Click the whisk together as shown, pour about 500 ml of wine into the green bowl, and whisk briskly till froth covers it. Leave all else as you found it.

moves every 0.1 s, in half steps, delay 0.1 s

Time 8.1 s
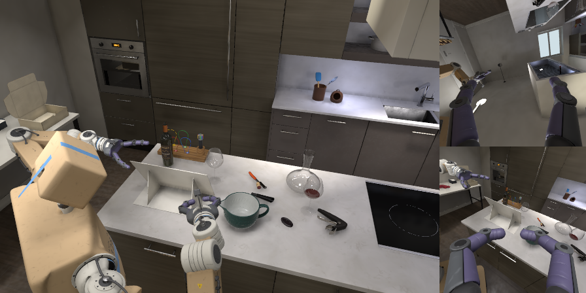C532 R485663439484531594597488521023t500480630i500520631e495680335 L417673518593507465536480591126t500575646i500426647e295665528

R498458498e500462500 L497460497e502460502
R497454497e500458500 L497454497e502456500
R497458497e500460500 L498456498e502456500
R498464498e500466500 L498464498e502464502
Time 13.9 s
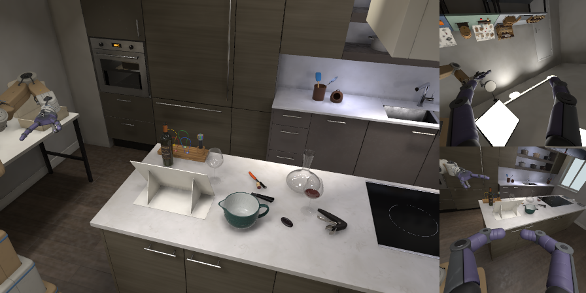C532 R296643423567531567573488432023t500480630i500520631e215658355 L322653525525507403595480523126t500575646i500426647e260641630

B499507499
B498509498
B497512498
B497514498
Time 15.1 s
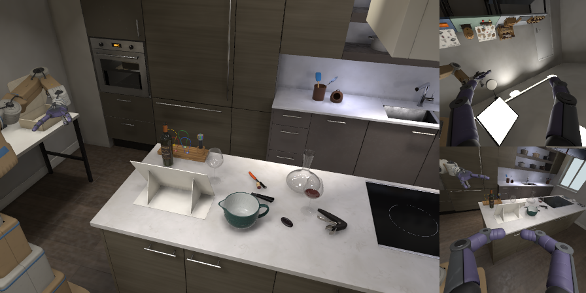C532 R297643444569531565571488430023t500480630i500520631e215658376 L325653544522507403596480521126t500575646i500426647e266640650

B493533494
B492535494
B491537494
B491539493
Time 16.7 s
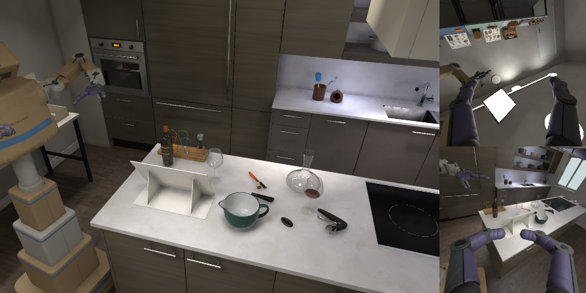C532 R305643514575531559564488424023t500480630i500520631e217658453 L342653612514507401597480512126t500575646i500426647e292640721

B487556490
B487558490
B487559490
B487559490
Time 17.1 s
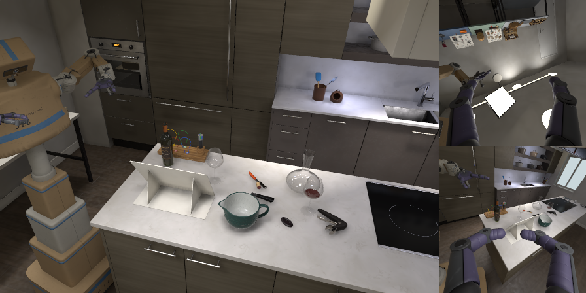C532 R308643537576531556562488422023t500480630i500520631e219658478 L349653633511507401598480509126t500575646i500426647e302640743

B486560490
B486560490
B486561489
B487560489
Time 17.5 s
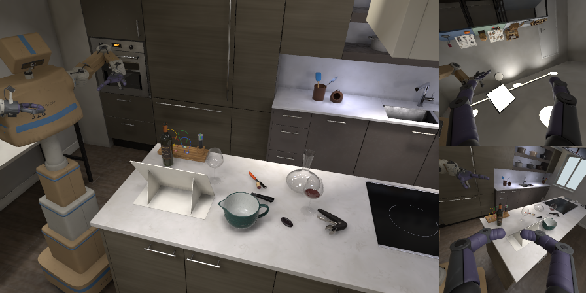C532 R313643561578531554560488421023t500480630i500520631e222658505 L357653656508507401598480506126t500575646i500426647e313640767

B486561489
B486563489
B486561490
B486561490
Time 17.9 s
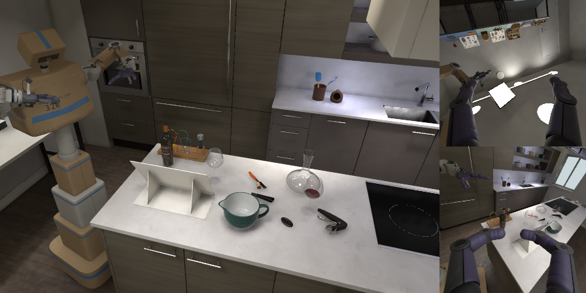C532 R319643585580531551557488419023t500480630i500520631e226658532 L366653678504507400598480503126t500575646i500426647e326641791

B486563489
B486561489
B486561490
B486561490
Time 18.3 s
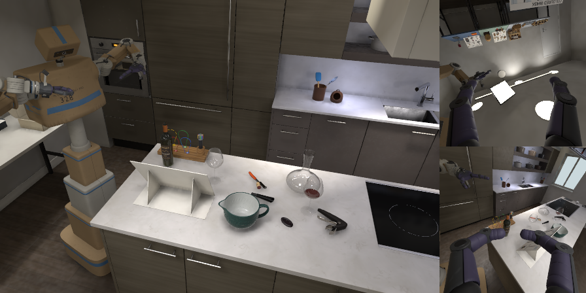C532 R326643609581531549554488417023t500480630i500520631e230658559 L375653701501507400598480500126t500575646i500426647e339640815

B487560489
B487560489
B486560490
B486560490
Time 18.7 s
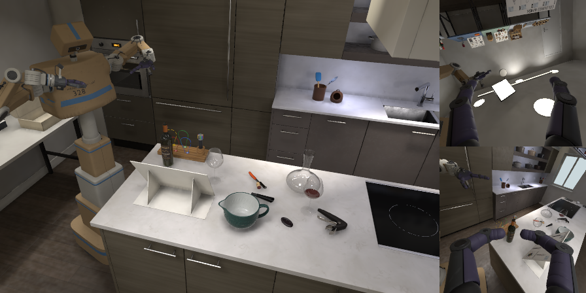C532 R333643632583531546552488415023t500480630i500520631e236658585 L385653722498507400598480496126t500575646i500426647e353641838

B487559490
B487559490
B487558490
B487556490
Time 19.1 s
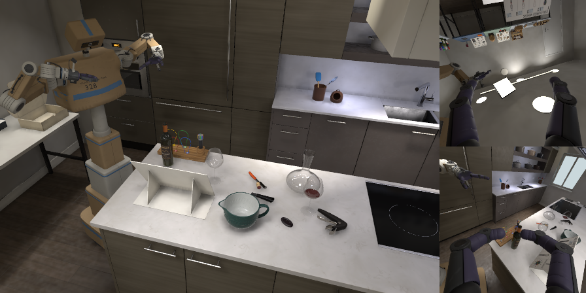C532 R340643655584531544549488414023t500480630i500520631e242658611 L396653743495507400598480494126t500575646i500426647e367640860

B488554491
B488553491
B488553491
B488552491
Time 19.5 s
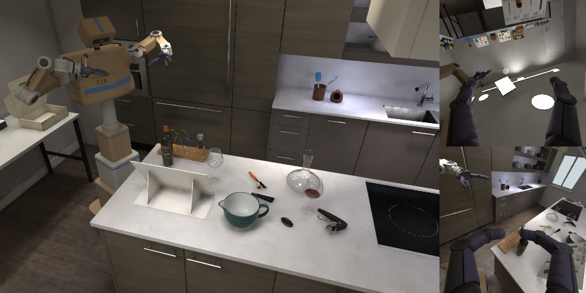C532 R348643675586531541547488412023t500480630i500520631e249658634 L406653762492507401598480491126t500575646i500426647e380641880

B488550491
B489548491
B490547492
B490546492
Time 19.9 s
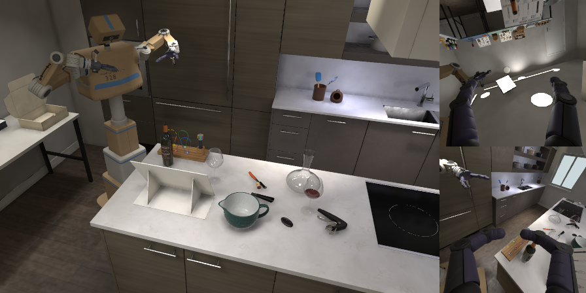C532 R355643694587531539544488411023t500480630i500520631e255658656 L415653780489507401597480488126t500575646i500426647e393640897

B490544492
B490543493
B490541493
B491539493
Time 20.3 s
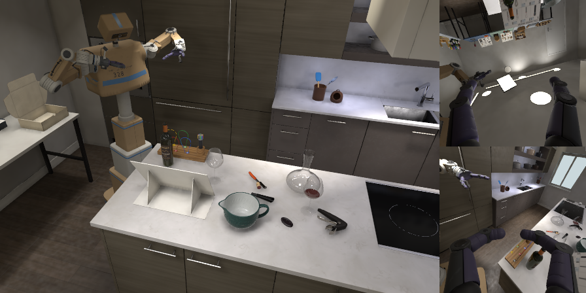C532 R363643710587532537542488410023t500480630i500520631e262658674 L425653794487507401597480486126t500575646i500426647e405640913

B492537494
B492536494
B492533494
B493531495
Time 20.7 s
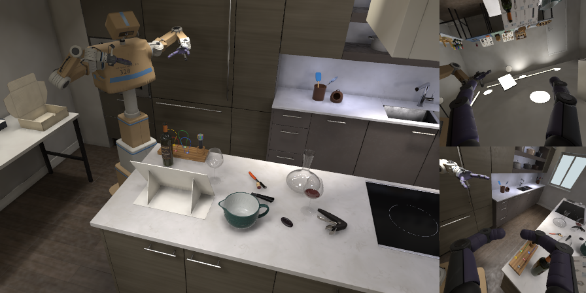C532 R369643724588532535540488409023t500480630i500520631e268658690 L432653806485507401597480484126t500575646i500426647e416641926

B493529495
B493527495
B494525496
B495523496
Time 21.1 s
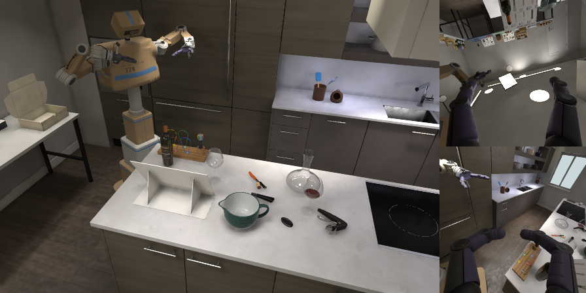C532 R374643734589532534539488409023t500480630i500520631e272658703 L438653816484507402597480483126t500575646i500426647e424640936

B495521496
B496518497
B496516497
B497514497
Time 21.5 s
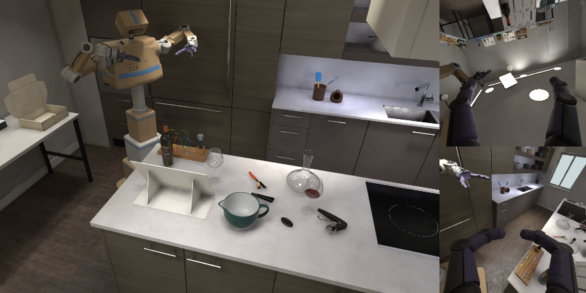C532 R378643741589532533538488408023t500480630i500520631e276658711 L443653823483507402596480482126t500575646i500426647e430641943

B497512498
B498510499
B498508499
B499505499
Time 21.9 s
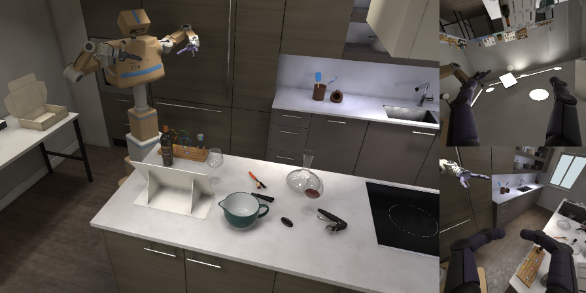C532 R379643745589532532538488408023t500480630i500520631e278658717 L445653826482507402596480481126t500575646i500426647e433640947

B500503499
hold
hold
hold
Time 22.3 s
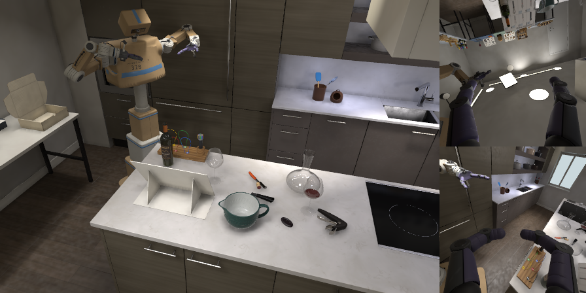C532 R380643746589532532537488408023t500480630i500520631e278658718 L446653827482507402596480481126t500575646i500426647e435641948

hold
hold
hold
hold
B502502498
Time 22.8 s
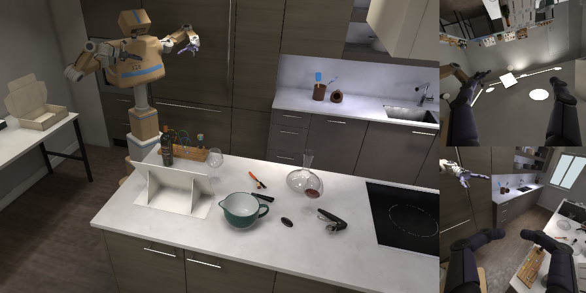C532 R380643746589531532537488408023t500480630i500520631e278658718 L446653827482507402596480481126t500575646i500426647e435640948

B505506495
B508511492
B511515488
B515519485
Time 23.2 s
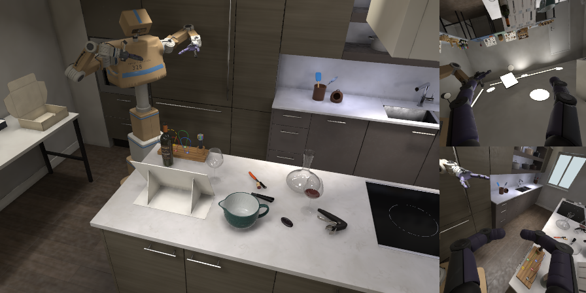C532 R382643746590531531536488407023t500480630i500520631e280658719 L449653825480507402596480479126t500575646i500426647e440641947

B520524481
B523529477
B526532474
B529536471
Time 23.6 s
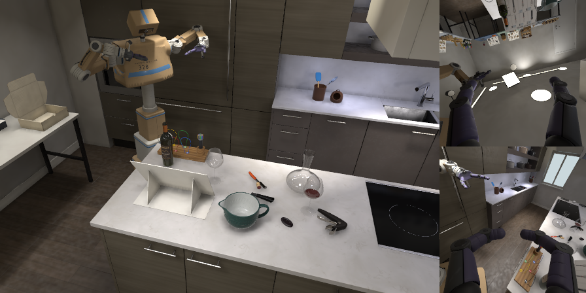C532 R390643745592531525530488405023t500480630i500520631e286658724 L462653820474507404594480473126t500575646i500426647e458641943

B532540468
B534542466
B538546463
B540547462
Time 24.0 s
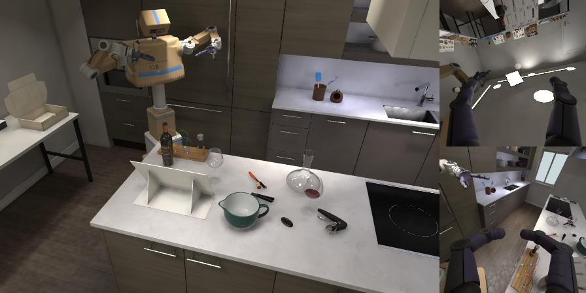C532 R403643743594531516520488403023t500480630i500520631e297658732 L482653811465507407591480464126t500575646i500426647e489641934

B542551459
B543552457
B545553457
B546555456
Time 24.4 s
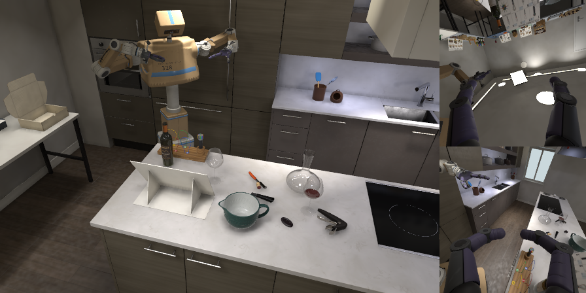C532 R419643738595531504508488401023t500480630i500520631e312659741 L506653796453507412586480453126t500575646i500426647e527641917

B547556454
B549558452
B547557454
B547557454
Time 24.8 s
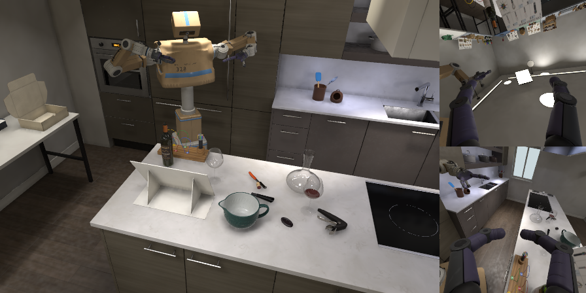C532 R436643731594532491495488401023t500480630i500520631e330658748 L530653775442507419579480442126t500575646i500426647e567641893

B548557454
B546554456
B545554456
B544553456
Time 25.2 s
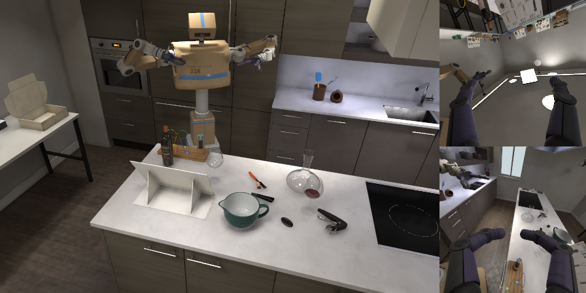C532 R452643721592531478481488403023t500480630i500520631e349658753 L551653753431507428570480431126t500575646i500426647e604641864

B542550459
B541549460
B539546463
B536544465
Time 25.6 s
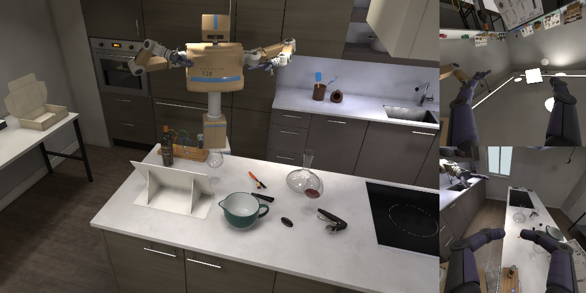C532 R464643711589532467469488406023t500480630i500520631e366658755 L567653730423507437561480423126t500575646i500426647e633640834

B533540467
B530537470
B526532474
B523528477
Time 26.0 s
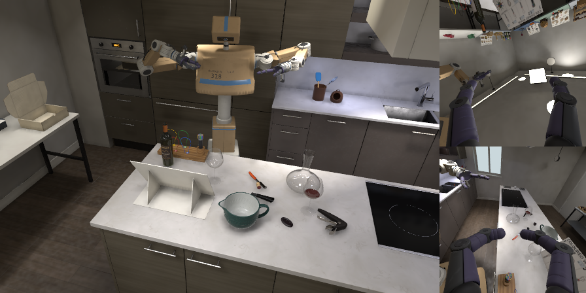C532 R473643702585532459460488409023t500480630i500520631e380658755 L577653711417507444554480418126t500575646i500426647e653640807

B520525481
B516521484
B512516487
B509511491
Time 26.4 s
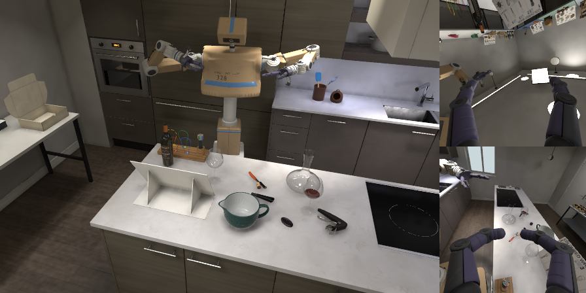C532 R478643696583532454455488411023t500480630i500520631e389658755 L582653699414507449549480415126t500575646i500426647e665640790

B506507495
hold
hold
hold
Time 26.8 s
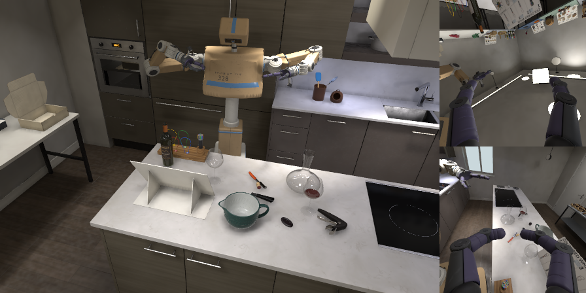C532 R479643695582532453454488412023t500480630i500520631e391658754 L583653697414507450548480414126t500575646i500426647e668640784

hold
hold
hold
R500502502504502499500
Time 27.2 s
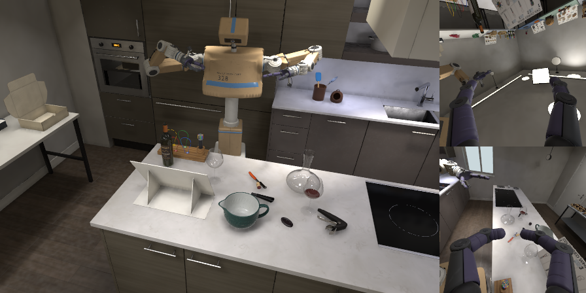C532 R479643695582531453454488412023t500480630i500520631e391658754 L583653697414507450548480414126t500575646i500426647e668640784

R496510499515504497500
R493520494528508496500e501490496
R492530490540512495500e499482496
R487540487551516493500e500480498
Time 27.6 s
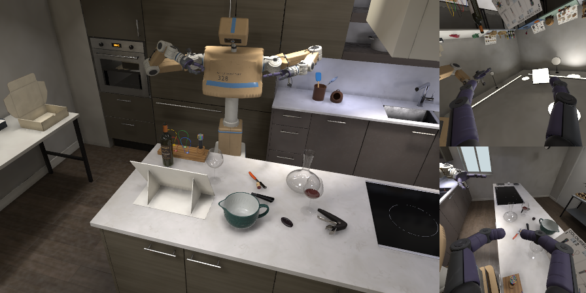C532 R478646693581536455450502413023t500480630i500520631e391658754 L583653697414507450548480414126t500575646i500426647e668641784

R481550485563524492500e505474497
R473558485574532492500e501474494
R464564488582540492500e503470495
R451570489586550491500e502468502
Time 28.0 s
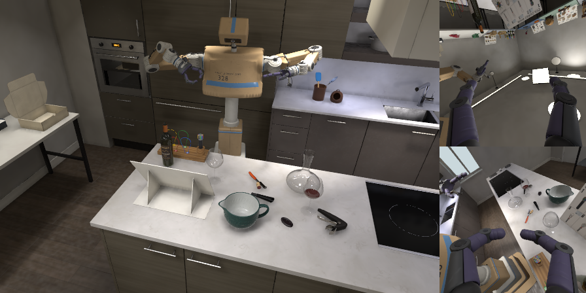C532 R473659690576553462437545437023t500480630i500520631e392653753 L583653697414507450548480414126t500575646i500426647e668640784

R442568493586558491500e503466505
R433568499590566492500e503466505
R425564505590572494500e503466505
R417558512585578495500e505468505
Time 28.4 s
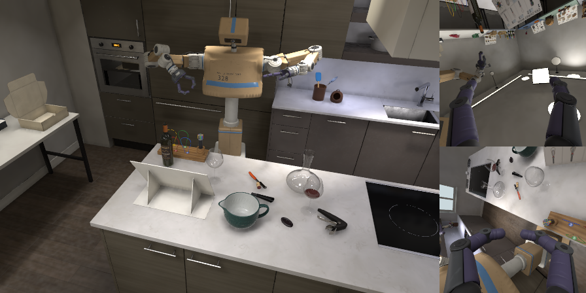C532 R460674688566570471429570507023t500480630i500520631e392646754 L583653697414507450548480414126t500575646i500426647e668640784

R414552517583582495500e502468511
R413544523577582495500e501470513
R416534526569580495500e501474513
R421530529563578496500e501478513
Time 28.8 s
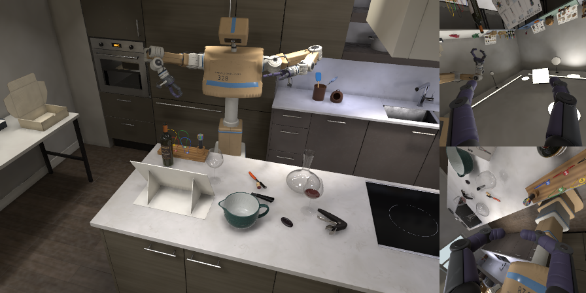C532 R441685692555581481461545580023t500480630i500520631e392640757 L583653697414507450548480414126t500575646i500426647e668640784

R432524528552568498500e502480511
R443516526543560500500e502484509
R451510524537552500500e503486507
R464508521527538498500e503488505
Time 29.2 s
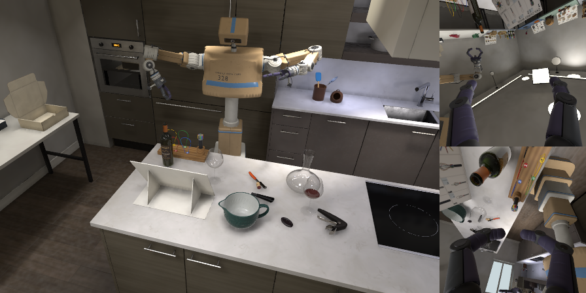C532 R426691697550586486508511599023t500480630i500520631e392636761 L583653697414507450548480414126t500575646i500426647e668640784

R478504515516524500500
R490500508508512502500
hold
hold
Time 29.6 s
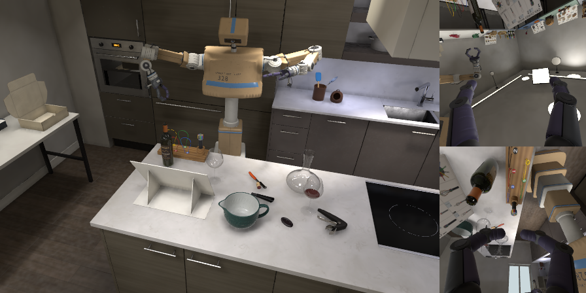C532 R422692700549587488524500597023t500480630i500520631e392635762 L583653697414507450548480414126t500575646i500426647e668641784

hold
hold
R503498505
hold
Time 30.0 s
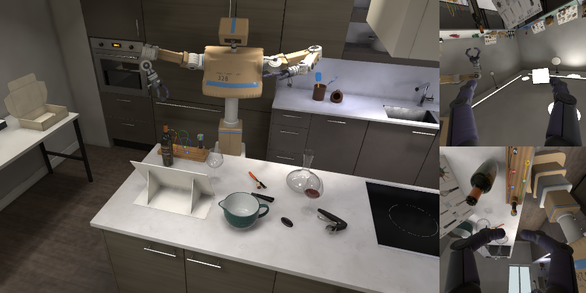C532 R422692700548587488524500597023t500480630i500520631e392635762 L583653697414507450548480414126t500575646i500426647e668641784

hold
R502496502
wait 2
R500514502
R498532500e498506502
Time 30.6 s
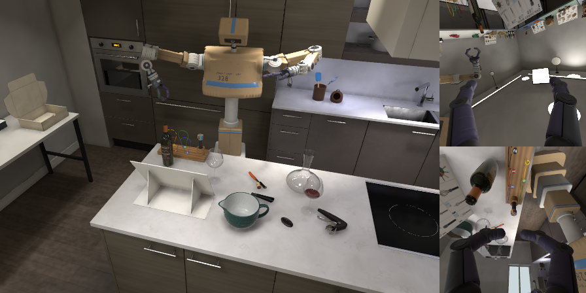C532 R422692700548587488524500597023t500480630i500520631e392635762 L583653697414507450548480414126t500575646i500426647e668641784

R496560499e493516503
R497582497500502498500e490534500
R497596497
R495604497498504500500
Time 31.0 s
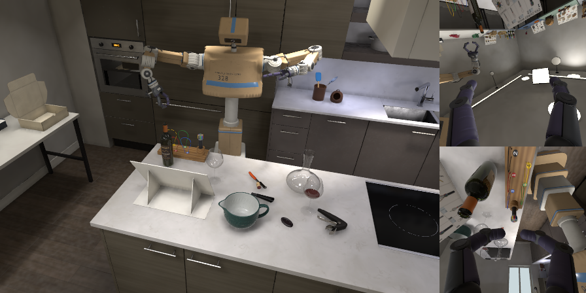C532 R422707699549586489524499597023t500480630i500520631e390639762 L583653697414507450548480414126t500575646i500426647e668640784

R495604497
R495602497e497550487
R495602497500504500500
R495598497
